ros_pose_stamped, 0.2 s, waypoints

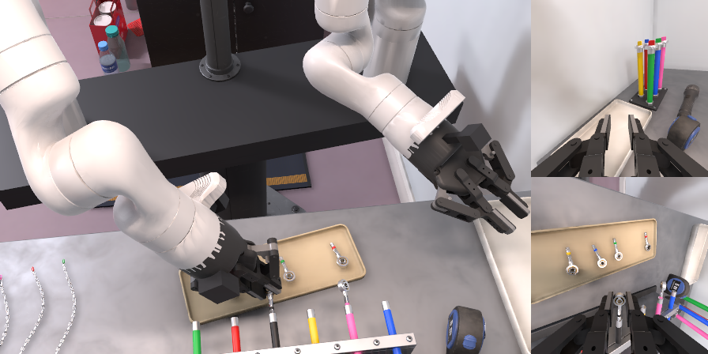R 529 -42 913, 11 50 -86, 8 86 51, 17. L 521 294 957, 81 53 -26, 51 -85 -14, 25. Camera 836 -104 1609, -56 13 -82, 23 97 -1
right_pose: {position: {x: 0.5288, y: -0.0423, z: 0.9131}, orientation: {x: 0.054, y: 0.962, z: 0.263, w: 0.043}}
right_gripper: {position: 0.0168}
left_pose: {position: {x: 0.5207, y: 0.2940, z: 0.9570}, orientation: {x: -0.775, y: -0.168, z: -0.570, w: 0.215}}
left_gripper: {position: 0.0249}

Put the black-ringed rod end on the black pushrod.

right_pose: {position: {x: 0.5281, y: -0.0411, z: 0.9131}, orientation: {x: 0.055, y: 0.962, z: 0.264, w: 0.040}}
right_gripper: {position: 0.0270}
left_pose: {position: {x: 0.5207, y: 0.2941, z: 0.9569}, orientation: {x: -0.775, y: -0.168, z: -0.570, w: 0.215}}
